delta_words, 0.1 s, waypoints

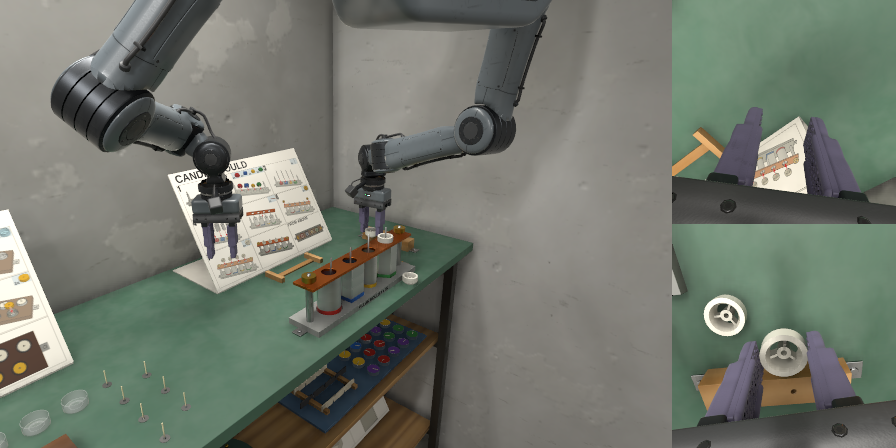R 102 460 1180, 0 100 0, -82 0 57, 39. L -246 390 870, 0 100 0, -100 0 -4, 37. Base. Camera 521, 0 35 94, 100 0 0

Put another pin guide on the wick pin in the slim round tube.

R left 7 up 34 near 55 ccw 11 close 7 L right 0 tipaway 0 B500500500
